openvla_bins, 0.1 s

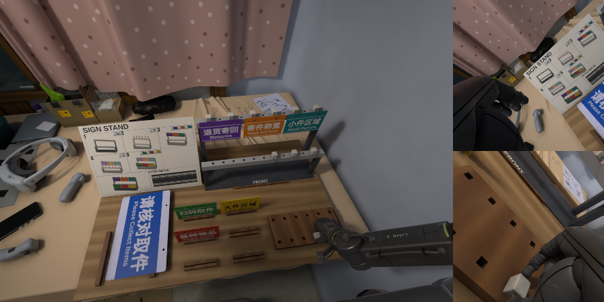R 320 292 724, 10 63 77, -14 -76 64, 14, tips 13 21 104, 13 58 105, 5 36 62, -9 34 55, -18 33 50. L -411 91 235, 0 64 77, 14 76 -64, 81, tips 13 10 103, 18 -89 104, 3 -90 105, -11 -90 102, -24 -88 86. Base. Head -8 50. Camera 821, 0 -64 -77

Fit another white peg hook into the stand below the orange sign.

128 128 128 128 128 128 49 128 128 128 128 128 128 128 128 128 128 128 128 128 128 128 128 128 128 128 128 128 255 128 128 128 128 128 128 128 128 128 128 128 128 128 128 128 128 128 128 128 128
